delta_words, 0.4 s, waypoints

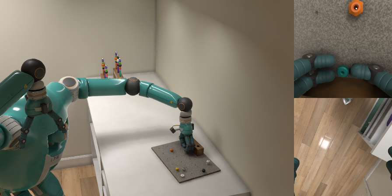R -348 606 977, 0 100 0, 71 0 71, 126, tips 0 -75 146, 12 74 147, -12 74 147. L 199 961 1422, 5 98 -19, -31 20 93, 20, tips 0 19 128, 12 -18 131, -12 -18 131. Base. Camera 1772, 0 43 90, 100 0 0

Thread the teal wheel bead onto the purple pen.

R right 2 tipaway 0 L right 2 down 5 tipaway 0 close 11t500495501i500507500m500507500 B500500500
